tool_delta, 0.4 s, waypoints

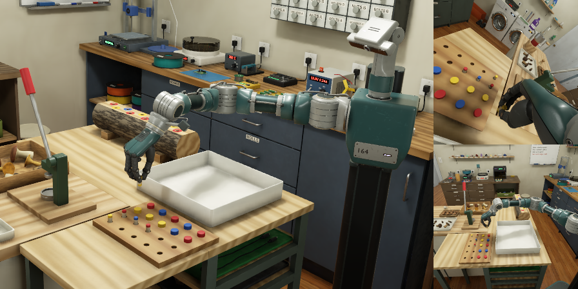R -181 695 1592, 0 100 1, -76 1 -65, 3, tips 15 36 124, 24 55 125, 6 55 125, -10 42 56, -22 41 51. Base. Camera 800, 2 34 94, 100 -6 0

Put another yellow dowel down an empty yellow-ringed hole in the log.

R435423482500500490497t501507497i499496499m500496498r500501500l500500500 B500500500
